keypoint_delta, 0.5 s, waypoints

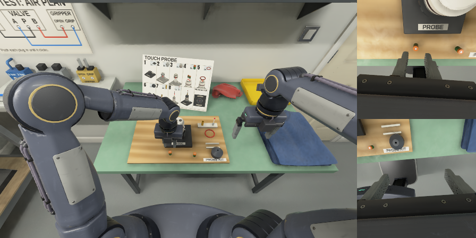R 261 440 307, 0 100 0, 100 0 0, 110. L -39 584 356, 0 100 0, 100 0 -9, 32. Base. Head 0 49. Camera 683, 0 76 66, 100 0 0

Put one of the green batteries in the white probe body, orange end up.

R500500500500500500500500500 L499558496500499505499499496 B500500500 E501500
